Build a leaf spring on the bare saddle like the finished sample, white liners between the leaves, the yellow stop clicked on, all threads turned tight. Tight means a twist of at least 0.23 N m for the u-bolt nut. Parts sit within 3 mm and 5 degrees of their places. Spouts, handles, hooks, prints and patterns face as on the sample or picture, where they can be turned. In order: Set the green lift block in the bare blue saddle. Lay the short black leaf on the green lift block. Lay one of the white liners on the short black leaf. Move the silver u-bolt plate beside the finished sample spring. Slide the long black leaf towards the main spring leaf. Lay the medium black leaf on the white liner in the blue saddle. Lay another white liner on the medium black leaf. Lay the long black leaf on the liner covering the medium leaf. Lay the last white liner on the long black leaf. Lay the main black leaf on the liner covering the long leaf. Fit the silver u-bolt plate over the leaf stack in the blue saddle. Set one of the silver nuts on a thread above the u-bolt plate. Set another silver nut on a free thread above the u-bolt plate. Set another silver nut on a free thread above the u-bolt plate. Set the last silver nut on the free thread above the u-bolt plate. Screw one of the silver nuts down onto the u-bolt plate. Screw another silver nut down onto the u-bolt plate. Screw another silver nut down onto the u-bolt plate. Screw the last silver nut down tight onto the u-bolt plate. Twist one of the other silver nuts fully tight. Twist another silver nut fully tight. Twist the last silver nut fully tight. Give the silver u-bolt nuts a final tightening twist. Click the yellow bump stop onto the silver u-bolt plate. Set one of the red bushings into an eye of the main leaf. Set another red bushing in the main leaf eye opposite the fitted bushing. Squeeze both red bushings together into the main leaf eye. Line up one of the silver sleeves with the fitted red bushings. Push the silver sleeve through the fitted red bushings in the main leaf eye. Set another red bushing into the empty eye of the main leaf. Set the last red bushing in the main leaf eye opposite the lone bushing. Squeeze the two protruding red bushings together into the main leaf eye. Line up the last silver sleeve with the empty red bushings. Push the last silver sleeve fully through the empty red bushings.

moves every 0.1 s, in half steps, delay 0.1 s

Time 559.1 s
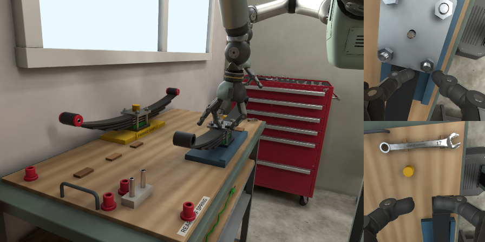C515 R566536569500600500591500458023t500479628i523598633m500520631r477602629e629437598 L537556465497600507596505474025t500521645i523413640m500478647r477414641e514437409

Lt500499500
Lm500499500
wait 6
Lm500500501
hold
hold
hold
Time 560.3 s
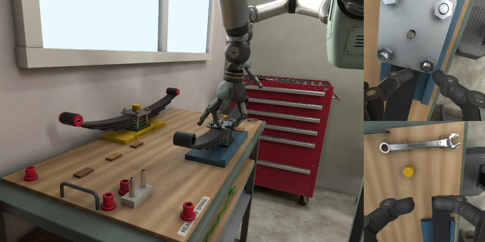C515 R566536570500600500591500458023t500479628i523598633m500520631r477602629e629437598 L537556465497600507597505474026t500520644i523413640m500477648r477414641e514437409

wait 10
Lm500500499
hold
hold
L508494523m500501500
hold
hold
hold
hold
Lm500502500
hold
hold
hold
hold
Lm500502500
L508494523505496497500
L508494523507468497500
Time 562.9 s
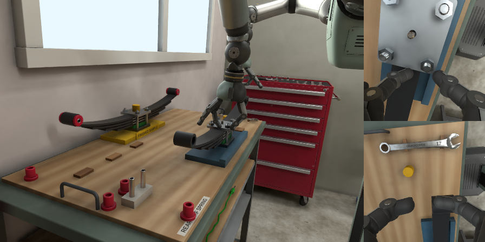C515 R566536570500600500591500458023t500479628i523598633m500520631r477602629e629437598 L537556466497600507597505475026t500520644i523413640m500477648r477414641e514437409

L509494520508438494500
L508496516507418492500
L503496512505406491500m500503499
L503498505505402491500m500504499e497512495
